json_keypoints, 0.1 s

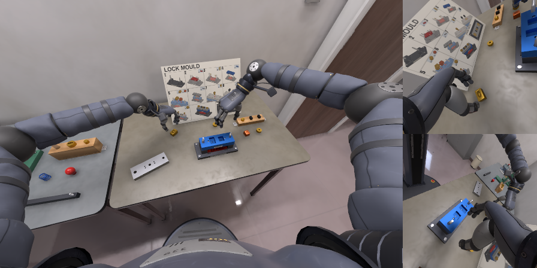R 540 -154 139, -1 0 -100, -42 91 0, 67, tips 15 6 124, 24 88 125, 7 88 125, -10 40 66, -21 39 60. L 596 111 73, 0 0 -100, -76 65 -1, 48, tips 15 -15 124, 24 -78 126, 6 -79 125, -10 -40 66, -22 -39 59. Camera 127 -5 563, 63 -5 -77, -7 -100 0
{"right": {"points": [540.6, -153.2, 258.7, 557.6, -193.0, 138.7, 521.5, -114.1, 138.8], "thumb": [14.7, 6.0, 124.4], "index": [23.9, 87.7, 125.3], "middle": [6.9, 88.0, 125.1], "ring": [-9.7, 40.3, 65.6], "little": [-21.4, 38.9, 59.6]}, "left": {"points": [595.4, 112.0, 193.1, 570.1, 133.5, 72.9, 621.7, 89.3, 73.3], "thumb": [15.1, -15.3, 124.1], "index": [24.0, -78.0, 125.6], "middle": [6.4, -78.6, 125.1], "ring": [-9.8, -40.0, 66.0], "little": [-21.6, -39.3, 59.5]}}

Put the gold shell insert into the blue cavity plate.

{"right": {"points": [551.2, -166.2, 260.6, 556.7, -209.3, 140.7, 544.5, -123.6, 140.6], "thumb": [14.6, 6.2, 124.4], "index": [23.9, 87.6, 125.3], "middle": [6.9, 87.8, 125.1], "ring": [-9.8, 40.3, 65.8], "little": [-20.8, 39.4, 59.7]}, "left": {"points": [594.7, 111.9, 192.1, 569.4, 133.5, 71.9, 621.0, 89.2, 72.3], "thumb": [15.2, -15.3, 124.1], "index": [24.0, -78.4, 125.6], "middle": [6.3, -78.7, 125.1], "ring": [-9.8, -40.0, 66.2], "little": [-21.0, -39.5, 58.6]}}
